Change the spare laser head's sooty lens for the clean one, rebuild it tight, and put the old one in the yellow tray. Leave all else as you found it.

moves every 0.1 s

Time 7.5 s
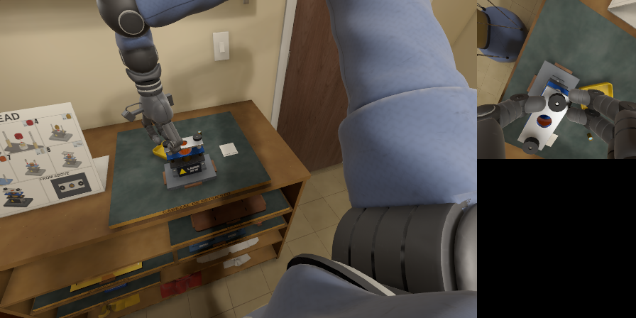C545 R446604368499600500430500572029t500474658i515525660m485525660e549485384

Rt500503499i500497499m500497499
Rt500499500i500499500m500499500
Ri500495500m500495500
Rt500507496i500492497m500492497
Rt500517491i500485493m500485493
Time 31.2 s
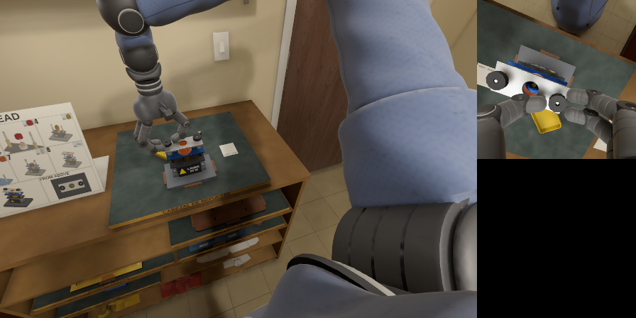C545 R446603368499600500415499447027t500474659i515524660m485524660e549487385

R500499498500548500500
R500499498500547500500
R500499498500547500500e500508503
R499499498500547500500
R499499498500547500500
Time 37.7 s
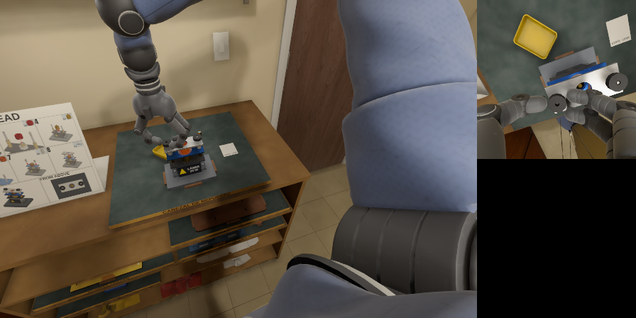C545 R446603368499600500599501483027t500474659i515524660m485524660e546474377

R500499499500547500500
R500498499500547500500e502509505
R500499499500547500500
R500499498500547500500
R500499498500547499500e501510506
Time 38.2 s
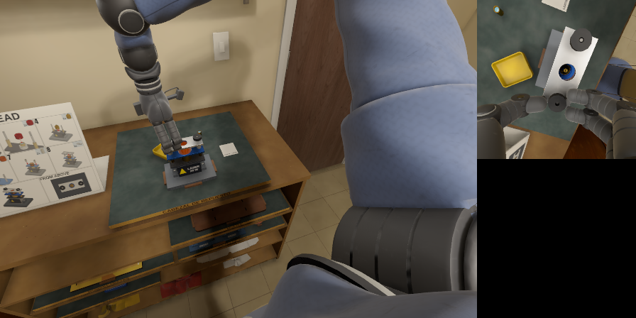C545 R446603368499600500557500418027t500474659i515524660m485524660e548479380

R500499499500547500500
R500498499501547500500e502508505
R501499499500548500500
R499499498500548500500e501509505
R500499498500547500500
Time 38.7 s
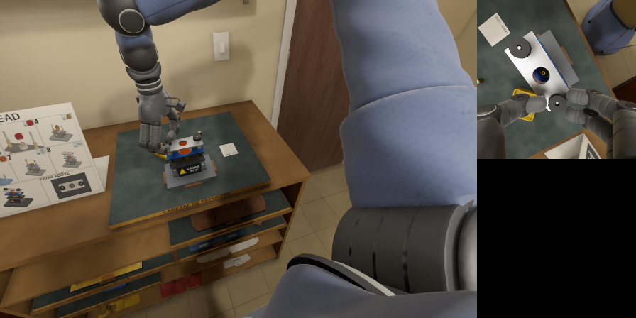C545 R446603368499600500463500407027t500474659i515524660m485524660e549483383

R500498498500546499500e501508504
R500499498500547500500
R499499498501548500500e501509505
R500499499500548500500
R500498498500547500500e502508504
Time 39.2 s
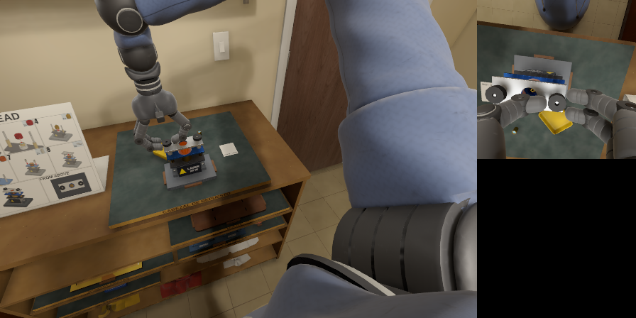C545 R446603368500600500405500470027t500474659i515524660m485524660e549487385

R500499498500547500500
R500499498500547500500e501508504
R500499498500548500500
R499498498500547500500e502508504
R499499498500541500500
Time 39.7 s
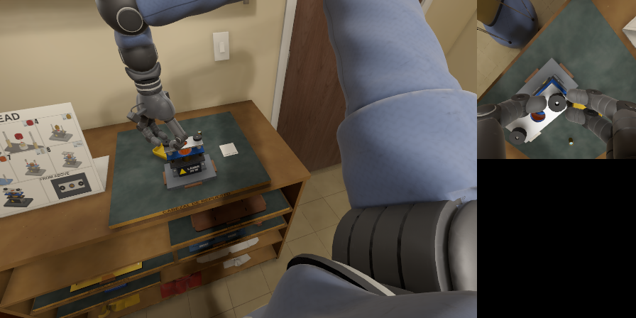C545 R446603368500600500417500555027t500474659i515524660m485524660e549490386

R500499498500523500500
R500499498500508500500
hold
hold
R500498499501499500500t500505500i500495500m500495500e500494497
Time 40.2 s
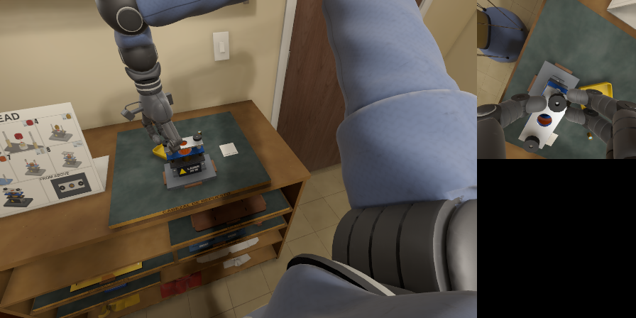C545 R446603368500600500430500572027t500474659i515524660m485524660e550491387

R500498499501498500500e499489495
R499498498500498500500t500505500i500495500m500495500e499490495
R499499498500495500500t500498500i500494500m500495500e501492496
R500499499500479500500m500495500e500493496
R500499499500462500500i500499500m500495500
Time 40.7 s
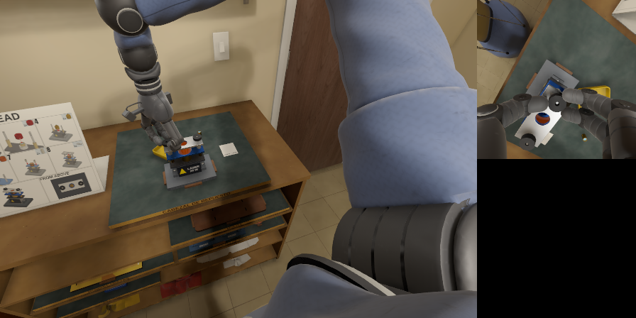C545 R446603368500600500420500560018t500476659i515517661m485517660e549485384

R500498499500453500500t500503498i500499498m500499499e500495497
R500499498500452500500t500506497i500497497m500499498
R500498498500452500500t500508497i500494497m500497498e499494496
R500498498500452500500m500496498
R500498498500452500500i500493498m500495498e499494497
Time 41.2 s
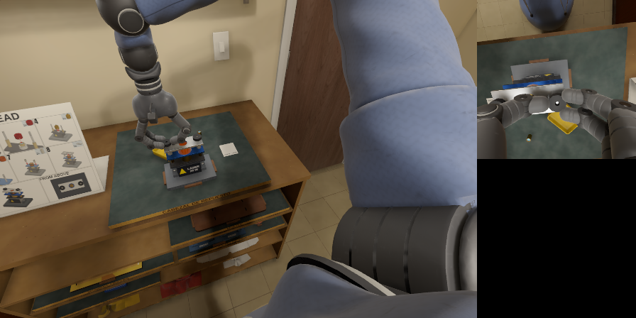C545 R446603368500600500403500476015t500478658i515517660m485516659e549482382

R499498498500454500500t500506498e500500500
R499498498501456500500
R500498499500455500500
R500498498500453500500e500496498
R500498498500452500500
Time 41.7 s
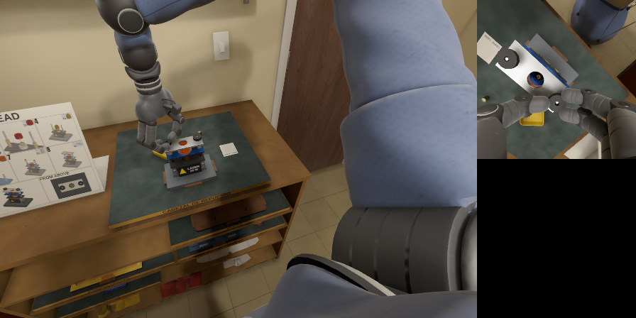C545 R446603368500600500456500410015t500478659i515516660m485515660e548480381

R500498499500452500500e498493496
R499498499500451500500
R499498498500452500500e499493496
R500499498500452500500
R500498498500453500500e499493495
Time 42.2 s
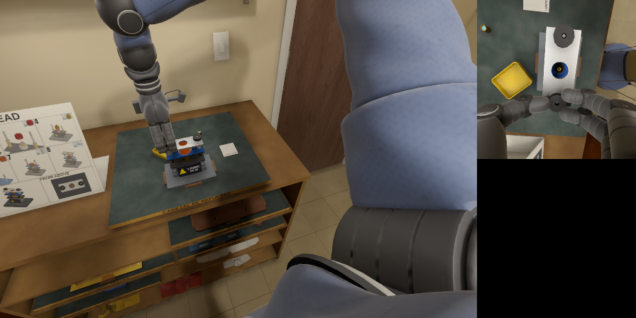C545 R446603368500600500535500406015t500478659i515516661m485515660e546475378

R500497499500452500500
R500497499500452500500e499492495
R499497498500452501500
R500497498500452501500e499492494
R500497498500452500500
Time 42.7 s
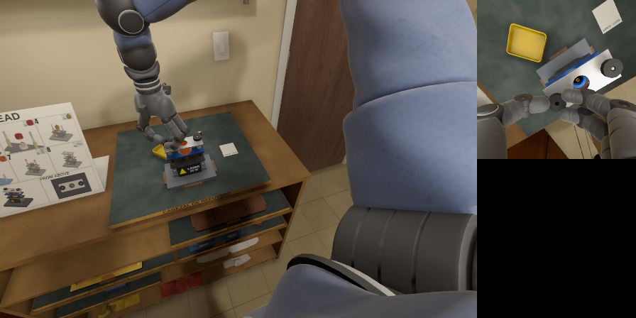C545 R446602368500600500598500478015t500478659i515516661m485515660e546470375

R499497498500453500500
R499498498500468500500
R500498499500487500500e499497498
hold
hold
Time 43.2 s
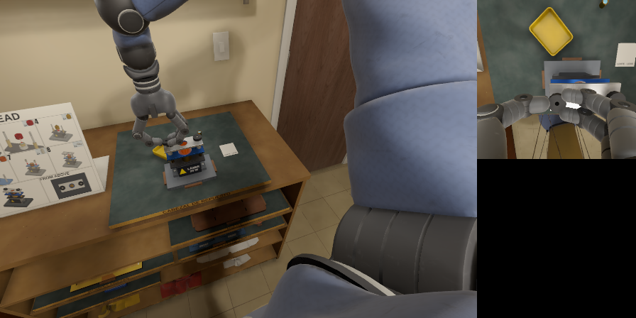C545 R446602368500600500597500525015t500478659i515516661m485515660e545467373

hold
R500493498e505508506
R501485499500503500500e511513509
R508479501500513500500e519508505
R518477504501525500500
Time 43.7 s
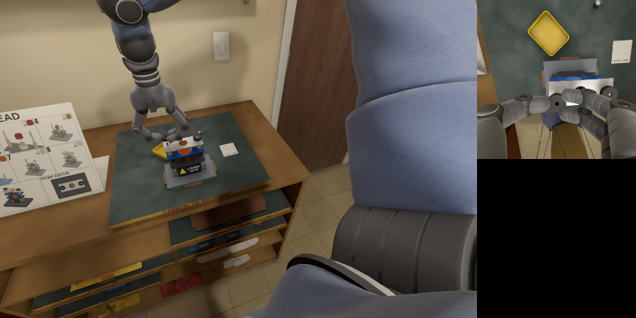C545 R448597368500600500599500517015t500478659i515516661m485515660e550469374

R531481507501534501500
R542489511501539501500
R547501514500538500500e548515503
R546510514500536499500e544517503
R543518512501534499500e541522504
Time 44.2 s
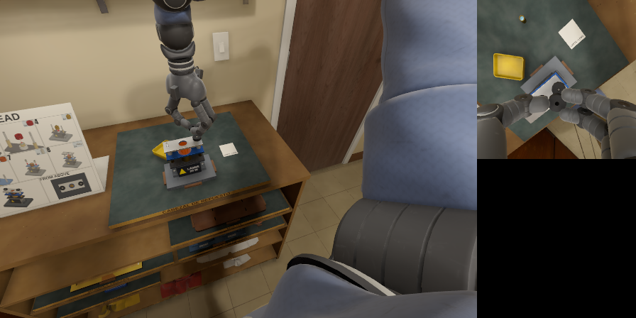C545 R469594375498600501587502451015t500478659i515516661m485515660e574475375

R540525510501531499500e537525505
R536531510501529499500e531527507
R531537509501527500500e525528508
R523542507501523500500
R517545504501520499500
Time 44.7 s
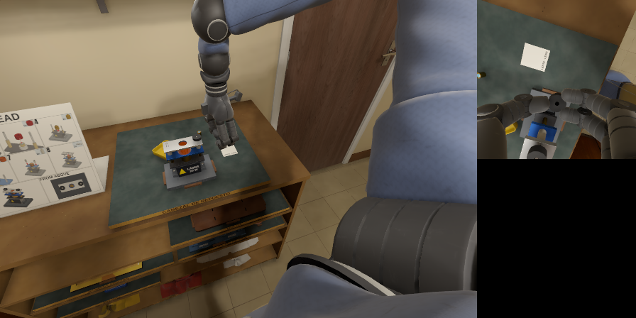C545 R487613381499600502550502414015t500478659i515516661m485515660e589489378

R511546502501517499500
R505543500501513500500
R502536499
R500527499e502529511
R500514499500500500500e505522507
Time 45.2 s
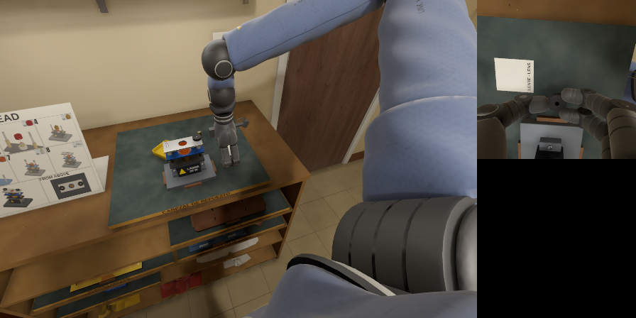C545 R490635382500600503533502406015t500478659i515516661m485515660e588504385

Re504512503
hold
hold
hold
hold
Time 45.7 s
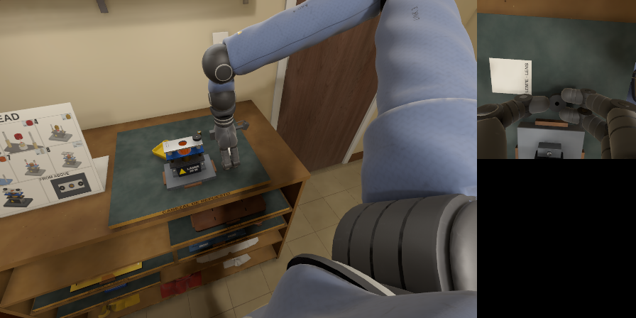C545 R490636382500600502533502406015t500478659i515516661m485515660e588506386

R500502499
R500505498
R500506498
R499504498i500493496m500496499
R499503498
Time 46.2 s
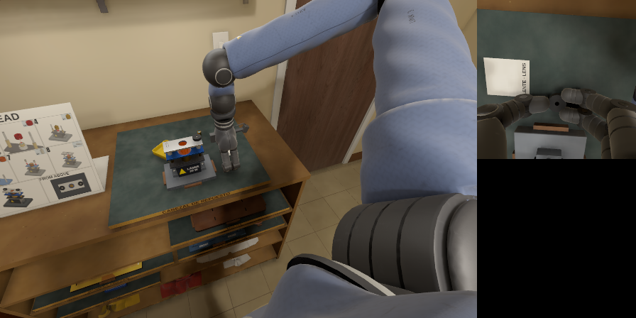C545 R490639381500600502533502406015t500478659i515516660m485515660e587508387

R500502499
R500500499
hold
hold
Rt500505498i500495498m500497499
R500498499t500502499i500498499m500499499
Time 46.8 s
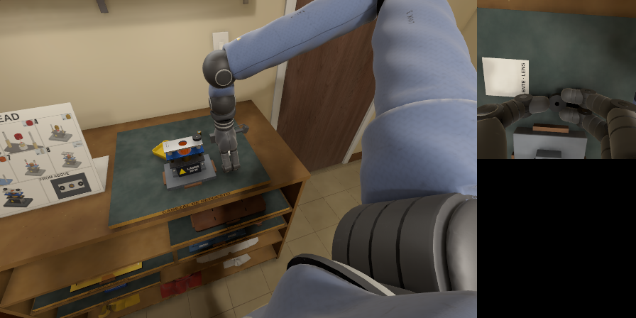C545 R490639381500600502533502406015t500478659i515516660m485515660e587508387

Rt500499500i500501500m500501500
R500497499t500498500i500502500m500502500
R499492498t500497500i500503500m500503500
R499485498t500496500i500504500m500504500e502492496
R500478498t500496500i500507500m500508500
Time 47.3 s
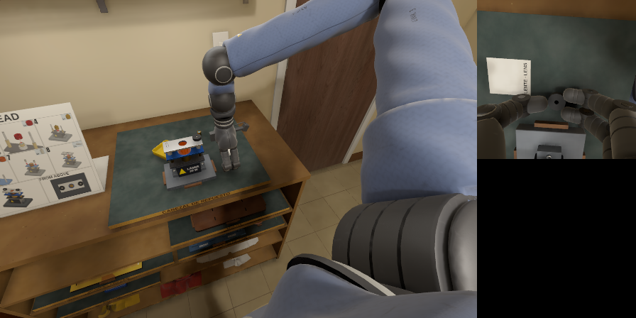C545 R490636381500600502533502406022t500475659i515520661m485519660e588506386

R500471498500502499500t500499500i500505500m500506500
R499461498500512499500t500501500
R497451498500524500500m500501500e507480489
R494447497500534500500e504477489
R490448496500541500500e499479491
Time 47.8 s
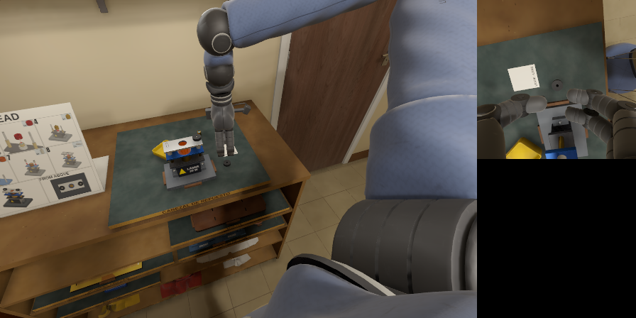C545 R490618381501600502509502400028t500474659i515524661m485524660e591496381

R487455495499545500500e494484494
R485464495499546500500e492486496
R483472495500547500500e490488498
R484478494500547500500e489492500
R484483493500546500500e489496502
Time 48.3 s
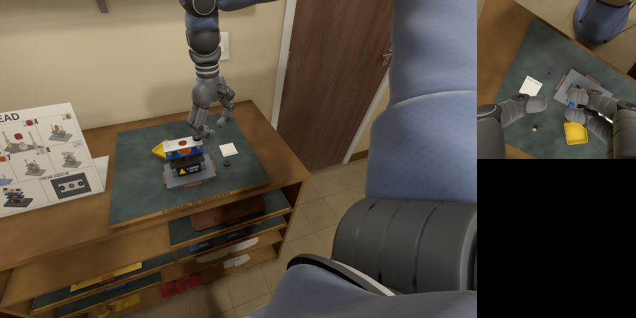C545 R481596379501600500425501434027t500474659i515524661m485524660e586488378

R484488494500545501500e490498502
R483492494500545501500e489500503
R484495495500545501500e489502504
R485498495500545501500e489504505
R486501494501544501500e490505505
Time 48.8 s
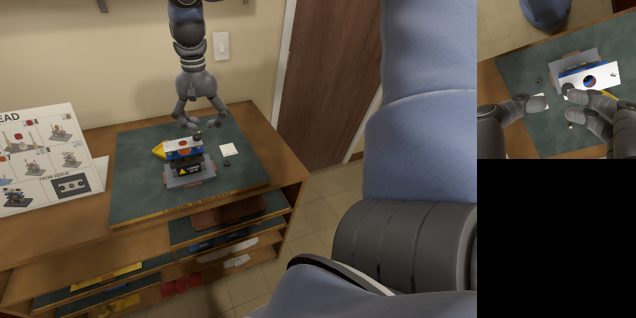C545 R473593377500600500401500513027t500474659i515524661m485524660e579486380

R488504494501545500500e490507506
R490508496500546500500e492509507
R492511497500542501500e494509506
R496516497501525501500e496503503
R499517498e497497499
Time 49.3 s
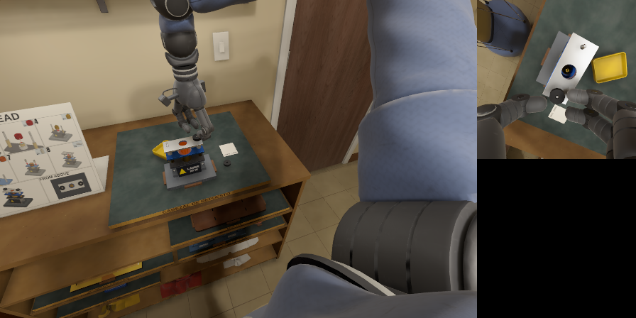C545 R468599375500600500434500575027t500474659i515524661m485524660e573488382

R499512498500501500500e499499500
R500508498e501504502
hold
hold
hold
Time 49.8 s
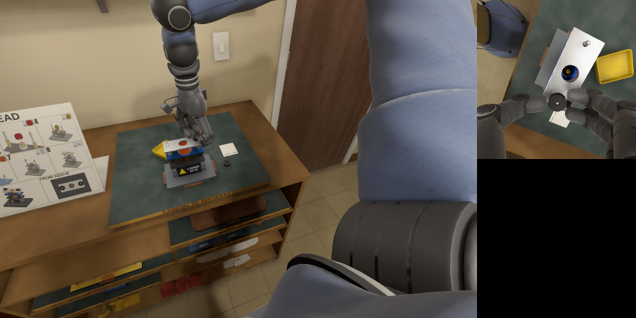C545 R468603375500600500435500576027t500474659i515524661m485524660e572487382

hold
hold
Rt500505500i500494500m500495500
hold
Rm500495500
Rt500498500i500495500m500495500
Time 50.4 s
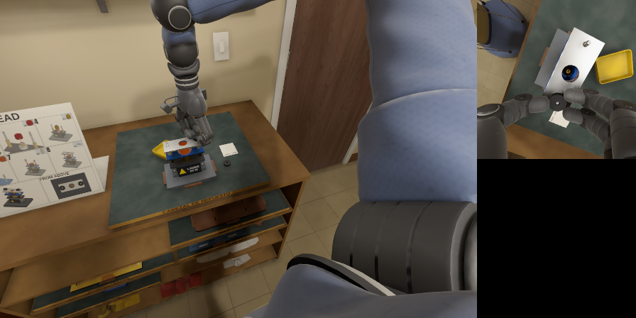C545 R468603375500600500435500576019t500478659i515519661m485520660e572487382

Rt500505496i500494497m500495497
Rt500514491i500488493m500490494
R500499499500495500500t500516491i500488492m500489493
R500498498500478500500t500516492i500486493m500487494
R499498499500461500500t500517491i500485492m500485493e502498499
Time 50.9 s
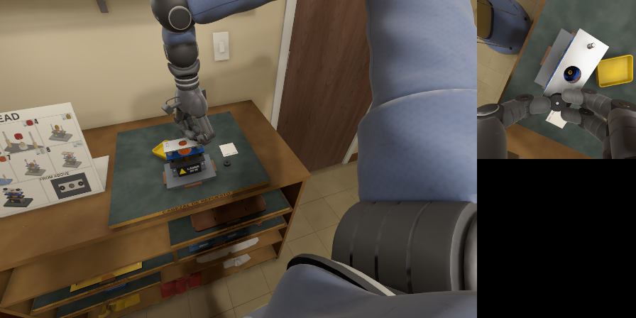C545 R468604375500600500425500566014t500480657i515517660m485518659e572488382

R499499499500454500500t500515493i500486493m500486494
R499499499500453500500t500516492i500486492m500486493e501497498
R499499499500452500500
R499500498500452500500t500515492i500487492e501497498
R499500498500452500500t500513493i500488493m500488494
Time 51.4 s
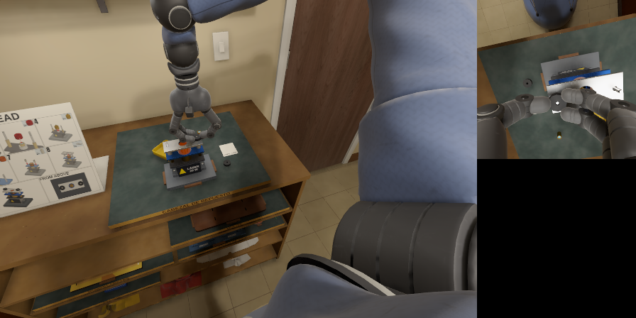C545 R468603376499600501401500484014t500480657i515516660m485517659e572484381

R499500498500453500500t500512494i500489494e500496498
R499500498500453500500m500489495
R499500498500452500500i500490494e499497498
R499500498500452499500t500511495m500490495
R499500498500452499500e499497499
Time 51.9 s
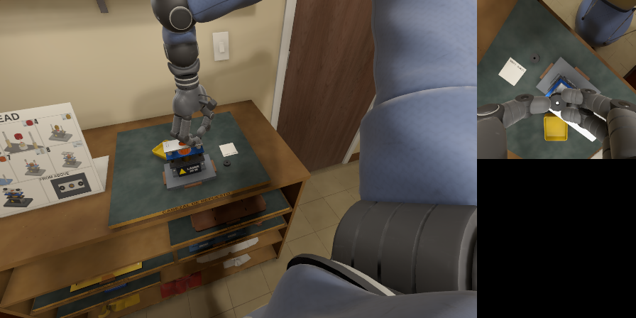C545 R468603376499600501451500413014t500480658i515516660m485517659e571481379

R499500498500453500500
R499500498500452500500e499496498
R499500498500452499500
R499500498500453499500e497495497
R499500498500452499500
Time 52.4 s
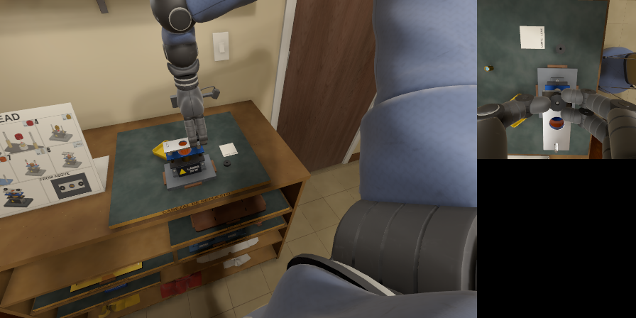C545 R468603376499600500536501407014t500480657i515516660m485517659e570478378

R500500498500452500500e498496497
R500500498500452500500
R500500498500452500500e498495497
R500500498501453499500
R500500498501453499500
